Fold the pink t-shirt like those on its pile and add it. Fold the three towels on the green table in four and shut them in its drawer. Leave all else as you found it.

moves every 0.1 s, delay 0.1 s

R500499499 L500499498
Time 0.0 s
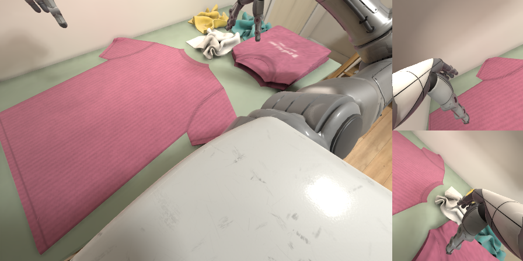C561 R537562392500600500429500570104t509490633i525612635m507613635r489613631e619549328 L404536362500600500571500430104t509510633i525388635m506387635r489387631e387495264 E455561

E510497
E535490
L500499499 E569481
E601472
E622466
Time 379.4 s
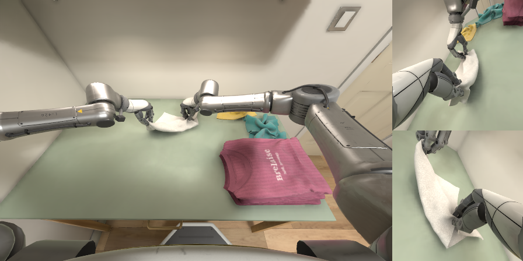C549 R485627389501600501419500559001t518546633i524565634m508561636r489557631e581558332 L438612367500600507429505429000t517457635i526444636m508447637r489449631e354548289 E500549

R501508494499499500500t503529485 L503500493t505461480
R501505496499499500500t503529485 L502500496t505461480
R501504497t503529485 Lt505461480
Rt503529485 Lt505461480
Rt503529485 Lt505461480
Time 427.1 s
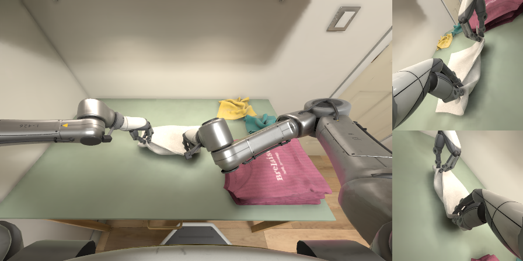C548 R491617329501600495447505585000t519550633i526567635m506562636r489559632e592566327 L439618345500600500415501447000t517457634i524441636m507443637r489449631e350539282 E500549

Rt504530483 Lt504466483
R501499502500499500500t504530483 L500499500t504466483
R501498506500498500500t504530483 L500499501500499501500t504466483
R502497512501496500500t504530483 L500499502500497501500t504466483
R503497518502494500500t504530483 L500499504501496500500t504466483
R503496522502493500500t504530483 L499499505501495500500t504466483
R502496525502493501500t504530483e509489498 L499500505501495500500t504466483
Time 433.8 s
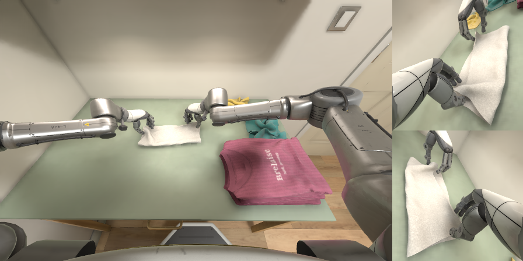C549 R491623378496600503421495562040t514523634i525578635m507579635r489579632e594556328 L431625370504600505438506422044t514479634i525419636m506419635r489418632e353551287 E500549

R499476497503494505500 L495475495504505497500i500496500m500496500
R497478496503492505500 L492477494505506496500
R496481495503492505500 L489479493504506496500t500501500
R496485495503494504500 L489484493503505497500
R497489495502496503500 L492488494502504498500
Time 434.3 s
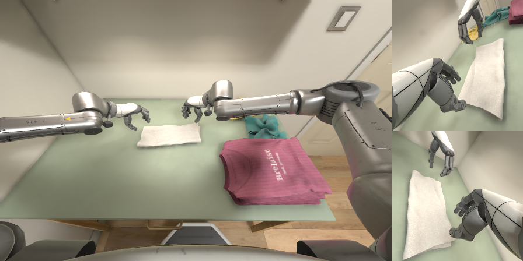C549 R489613377487599508416485552040t514523634i525578635m507579635r489579632e598552327 L427614367511599512432516429053t513484634i525414636m506415635r489414632e349541280 E500549

R498493497501497502500 L495493496501503499500
hold
L501499499500500500500
hold
hold
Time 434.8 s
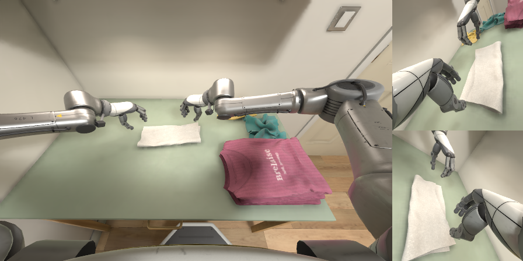C549 R488611376486599509415483549040t514523634i525578635m507579635r489579632e598551327 L425613367512598512430517430053t513484634i525415636m506415635r489414632e349538278 E500549

R501500498i500501500r500499500 Lt500499500r500501500
R502503497499500499500t501503500i500497500m500496500r500496500 L504502497499501501500t501496500i500504500m500504500r500504500
R503507495499500498500t500504500i500499500m500499500 L507506494498502502500t501493500i500508500m500507500r500506500
R504512494498500497500t501515497i499493499m500496499 L510510492498503503500t502490500i500507500
R505516493498500496500t500501500i500499500m500498500e496500502 L511513491497504503500t500492499i499504499m500502499r500505500
R505518493497500495500t500504499i500497500m500498500 L512516492496505504500t500502500i500501500m500501500r500502500
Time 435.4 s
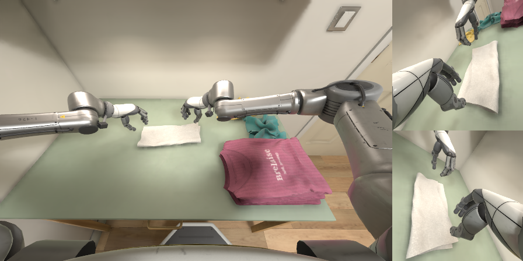C549 R489615375489599506414487549028t516531633i524574635m506576635r489575632e597551327 L428616364510599509428513432039t514476634i525422636m506421635r489420632e350540281 E500549

R504519494497500495500t500512497i500493499m500495499 L512518493496505504500t500501500i500503500m500504500r500504500
R503519496498500496500t499498500i500501500m500500501 L510518495497504504500t500499501
R502517497498500497500t499494502i500502501m500501501 L507516497498503503500t500494500m500501500
R502512498499500497500m500502501 L505512499499503502500t502481496i499510498m500504499
R501508499t499495501 L504508499499502502500t500499500i500501500m500501500
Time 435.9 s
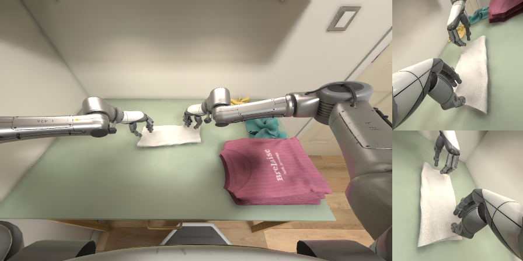C549 R491625372496600502413496550029t515529634i525574635m507574636r489575632e594553328 L432625362504600503422505437032t515473634i525425635m506424635r489424632e353544287 E500549

R501504499500500499500 L502504499
hold
hold
Li500499500
Lt500501500
R501502499500500501500 L501502499
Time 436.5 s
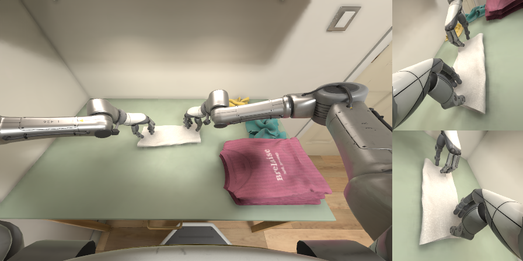C549 R491627373498600502413497550032t515526634i525575636m506574636r489575632e594554328 L433627362503600502421504438031t515473634i525426635m506426635r489424632e353545288 E500549

R501506499501500502500 L501505499499500501500
R501508499501500502500 L502507499
R501507498501500502500 L502507499
R501504499 L501504499
hold
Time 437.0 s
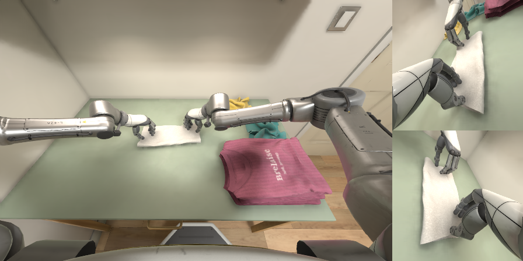C549 R491630372495600503413495550032t515526634i525575636m506574636r489575632e595558327 L433630362502600501421502438032t515474634i525425635m506426635r489424632e354547289 E500549

hold
hold
R501500497 L501500501
R501500496 L501500503
R502500494 L501500506
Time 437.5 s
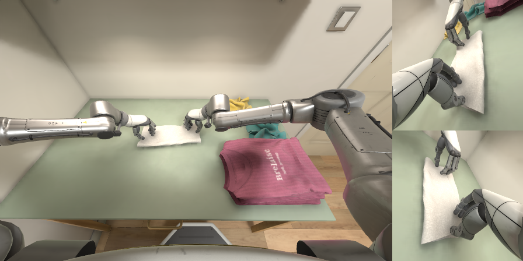C548 R491630372495600503413494550031t515527634i525575636m506574636r489575632e595558327 L433630363502600501421502438032t515474634i525426635m506426635r489425632e354547289 E500549

R502500492 L501500509m500499501
R502500491m500501499 L501500511t500499500e506497510
R502500491 L501500511m500498501
R502500492t500499501 L500499511
R502500492 L500500509i500499501
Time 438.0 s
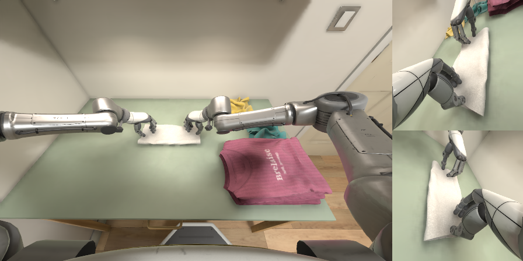C548 R492630369495600503413494550031t515528634i525575636m506575635r489575632e597559326 L433630367502600501421502438032t515474634i525426635m506426635r489425632e356546292 E500549

R502500494m500499501 L500500507
R502501495i501500499 L501500505
Rt500498500 Lm501498500
Rt499497500
R501500499
Rt499496501i499500501 Lt500498501i500498500
